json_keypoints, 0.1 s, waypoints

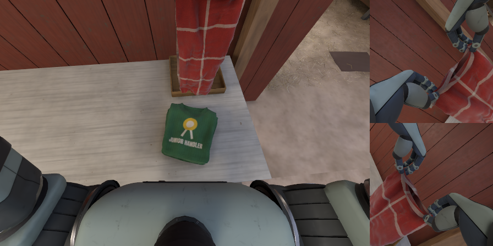R 532 -134 1249, 32 13 -94, 85 40 34, 0, tips 14 36 102, 18 48 105, 3 46 105, -11 43 102. L 521 -1 1250, 35 -7 -93, -93 4 -35, 0, tips 13 -36 102, 17 -48 105, 4 -48 104, -10 -44 102. Base. Head 0 64. Camera 116 -1 1400, 44 0 -90, 0 -100 0
{"right": {"points": [494.4, -149.7, 1361.6, 523.9, -138.2, 1245.5, 540.9, -130.1, 1252.3], "thumb": [14.2, 35.9, 102.4], "index": [17.6, 47.5, 104.9], "middle": [3.4, 46.4, 104.5], "ring": [-10.5, 43.1, 102.2]}, "left": {"points": [478.8, 6.8, 1361.8, 511.5, -1.0, 1246.2, 530.2, -1.9, 1253.3], "thumb": [13.5, -36.3, 102.0], "index": [16.9, -48.4, 104.6], "middle": [4.0, -47.8, 103.8], "ring": [-10.3, -44.4, 101.7]}, "base": [0.0, 0.0, 0.000], "head": [0.001, 1.115]}

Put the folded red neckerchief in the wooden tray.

{"right": {"points": [489.5, -151.4, 1344.3, 518.3, -139.9, 1227.9, 535.6, -131.9, 1234.7], "thumb": [14.8, 44.6, 98.9], "index": [17.0, 38.8, 101.6], "middle": [3.7, 43.2, 103.1], "ring": [-10.5, 43.0, 102.2]}, "left": {"points": [473.1, 5.6, 1343.3, 505.4, -2.7, 1227.6, 524.1, -3.6, 1234.6], "thumb": [13.9, -45.5, 98.1], "index": [17.2, -40.7, 101.6], "middle": [4.0, -45.6, 102.9], "ring": [-10.3, -44.3, 101.7]}, "base": [-0.1, 0.3, 0.000], "head": [0.001, 1.098]}
